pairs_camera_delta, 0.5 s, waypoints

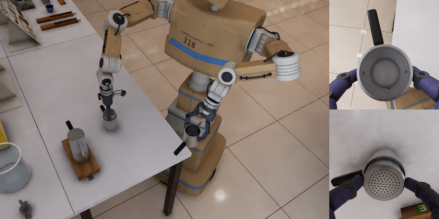R -273 16 1439, -7 66 75, 18 74 -64, 55, tips 0 -37 146, 0 35 146. L 122 98 1254, -41 79 46, -66 -60 45, 60, tips 0 40 146, 0 -37 146. Base. Camera 1965, 7 -67 -74

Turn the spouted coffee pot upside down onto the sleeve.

R: position x=+5 y=-10 z=-15 rotation rx=-0.4 ry=-0.2 rz=-0.6 grip=+39 thumb thumb_x=+0 thumb_y=-19 thumb_z=+0 index index_x=+0 index_y=+20 index_z=+0 | L: position x=-23 y=-13 z=-5 rotation rx=+24.6 ry=-26.6 rz=-0.5 grip=-15 thumb thumb_x=+0 thumb_y=-23 thumb_z=-5 index index_x=+0 index_y=+33 index_z=-9 | base forward=+0 left=+0 turn_left=+0.0
